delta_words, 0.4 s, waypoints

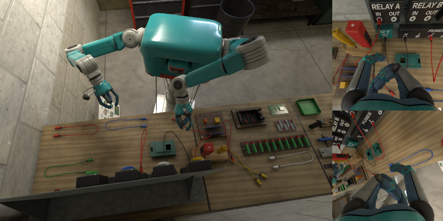R -254 751 374, 35 79 -50, -22 59 78, 0, tips 0 22 80, 15 0 123, 0 -8 98, -15 0 123. L 96 772 266, 11 70 -71, -65 -49 -58, 0, tips 0 -22 80, 15 0 123, 0 8 98, -15 0 123. Base. Camera 1860, 1 91 42, 100 -1 0

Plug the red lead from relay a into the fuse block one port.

R right 0 tipaway 0t500501505i500500500m500490489r501500500 L left 7 down 18 away 30 tipaway 5 cw 16 tipleft 4t500498505i500500500m500509489r501500500 B500500500
